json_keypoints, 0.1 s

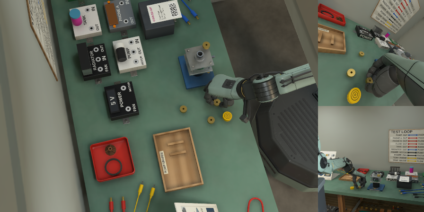R 537 -208 19, 0 0 -100, 45 -89 0, 15, tips 19 38 148, 31 72 150, 8 72 150, -13 50 68. Base. Camera 1046 186 1591, -20 -29 -94, -84 54 1
{"arm": {"points": [536.9, -207.9, 138.9, 528.8, -192.6, 18.9, 544.7, -223.8, 19.0], "thumb": [19.4, 37.8, 148.3], "index": [30.7, 71.9, 149.7], "middle": [7.8, 72.1, 149.5], "ring": [-13.3, 50.1, 68.3]}, "base": [0.0, 0.0, 0.000]}

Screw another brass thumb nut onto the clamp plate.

{"arm": {"points": [536.9, -207.9, 141.5, 532.1, -199.1, 21.4, 541.5, -217.4, 21.5], "thumb": [20.4, 47.6, 145.6], "index": [29.7, 66.6, 148.0], "middle": [7.8, 68.2, 147.8], "ring": [-13.3, 52.0, 67.6]}}
